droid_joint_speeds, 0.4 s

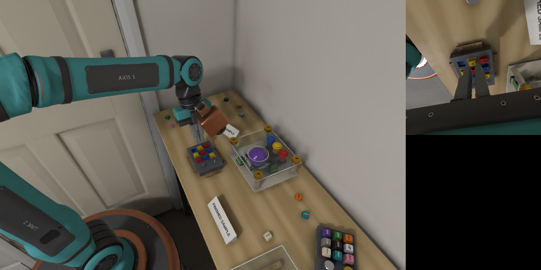R joints -9 -12 124 -15 75 116, 489 8 58, -5 -27 -96, 98 -21 0, 7. Camera 213 -483 632, 36 61 -70, 82 -57 -7

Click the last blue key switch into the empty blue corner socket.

[-0.04, 0.17, -0.24, 0.53, -0.16, -0.52, 0.92]
